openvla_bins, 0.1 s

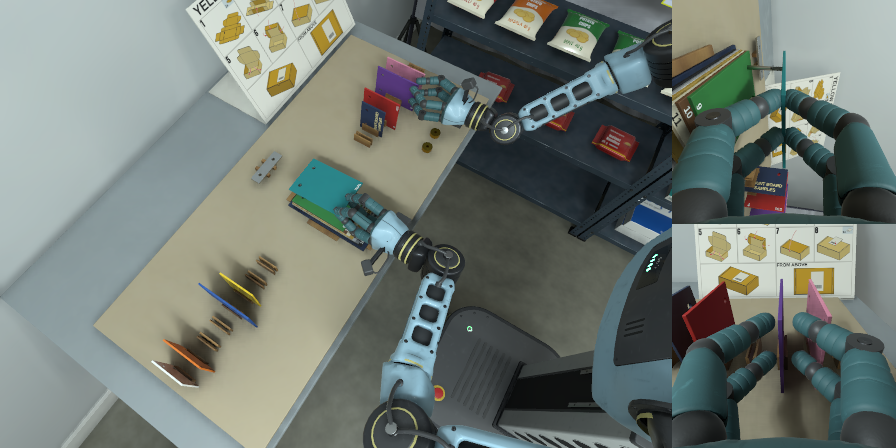R 194 -313 963, -83 -46 31, 55 -76 34, 13, tips 19 -14 131, 19 15 131, -19 15 131, -19 -15 131. L 20 -34 808, -77 -52 37, -11 -47 -87, 0, tips 19 6 130, 19 -7 130, -19 -6 130, -19 6 130. Base. Camera 1674, -1 -41 -91

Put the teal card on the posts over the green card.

128 128 128 128 128 128 29 128 128 128 128 128 128 128 128 128 128 128 128 128 130 133 126 131 126 0 128 128 128 128 128 128 128 128 128 128 128 128 128 128 128
